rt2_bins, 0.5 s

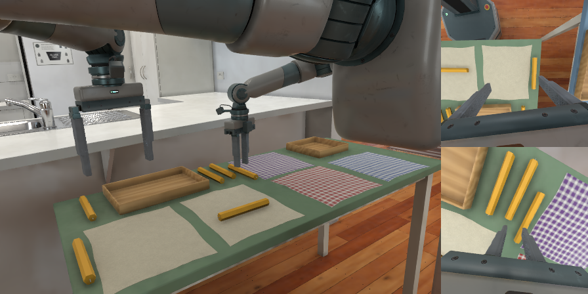R 631 -132 65, -1 1 -100, 16 -99 -1, 39. L 464 388 226, 0 0 -100, 0 100 0, 128. Base. Camera -165 616 413, 75 -61 -25, -64 -77 -5

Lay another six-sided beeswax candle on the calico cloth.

0 148 110 127 128 127 96 176 128 128 128 128 128 128 0 128 128 128
